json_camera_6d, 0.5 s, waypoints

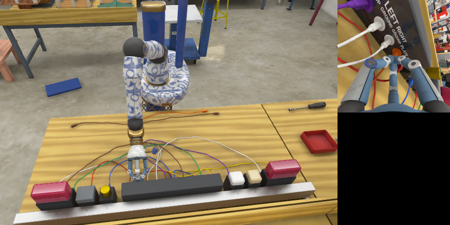R -130 291 977, 9 97 -24, -82 -7 -58, 0, tips 0 -7 146, 3 4 146, -9 4 146. Base. Camera 962, 2 -70 -72
{"arm": {"position": [-0.130, 0.291, 0.977], "rotation": [0.572, -0.244, -0.783, -0.815, -0.065, -0.575], "gripper": 0.000, "thumb": [0.000, -0.007, 0.146], "index": [0.003, 0.004, 0.146], "middle": [-0.009, 0.004, 0.146]}, "base": [0.000, 0.000, 0.000]}

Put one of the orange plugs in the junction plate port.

{"arm": {"position": [-0.127, 0.298, 0.968], "rotation": [0.571, -0.253, -0.781, -0.816, -0.070, -0.574], "gripper": 0.000, "thumb": [0.000, -0.002, 0.144], "index": [-0.002, -0.001, 0.143], "middle": [-0.001, 0.001, 0.143]}, "base": [0.000, 0.000, 0.000]}
